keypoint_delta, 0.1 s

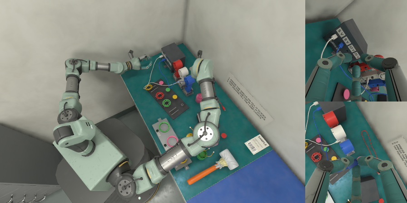R 191 794 583, 10 85 52, 86 19 -48, 10, tips 0 -14 147, 11 6 145, -11 7 146. L -100 957 844, 86 23 45, 22 -97 8, 21, tips 0 19 147, 16 -9 147, -16 -9 147. Base. Camera 1116, -7 88 46, 100 8 0

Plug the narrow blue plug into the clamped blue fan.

R502501500507501495490498504t499509496i499499500m508490494 L516460438501483502500492510t500500500i500500500m500500500 B500500500
